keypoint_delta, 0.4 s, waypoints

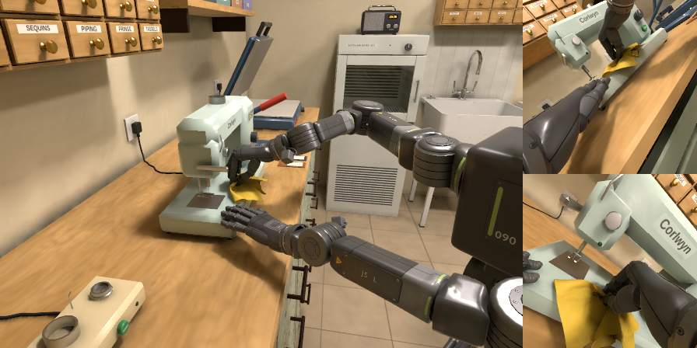R -77 380 841, -45 89 9, -87 -46 16, 0, tips 14 39 124, 22 49 125, 4 48 126, -12 47 122, -28 49 109. L -18 465 657, -38 84 38, 60 54 -60, 29, tips 55 -104 74, 27 -144 97, 4 -153 102, -18 -145 98, -39 -121 88. Camera 1358, 0 39 92, 100 1 0

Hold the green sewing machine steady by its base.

R531499523502501499502502499t508541476i497476487m501488493r500501500l500500500 L496511502502498499518518482t500500500i500513512m501506507r500509508l499498497
